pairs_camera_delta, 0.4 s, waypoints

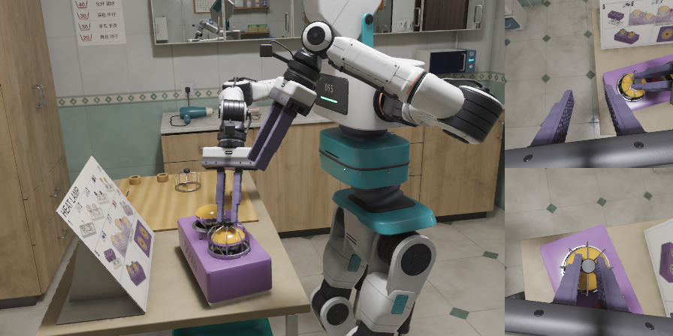R -59 117 1122, -5 98 -18, -99 -2 17, 22. L 11 -17 951, -46 87 16, -22 -28 93, 50. Base. Camera 625, -4 -95 -30

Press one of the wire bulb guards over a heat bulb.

R: position x=+0 y=-4 z=-2 rotation rx=+0.5 ry=-0.3 rz=+0.0 grip=-22 | L: position x=-2 y=+1 z=-1 rotation rx=+0.3 ry=+0.1 rz=+0.1 | base forward=+0 left=+0 turn_left=+0.0
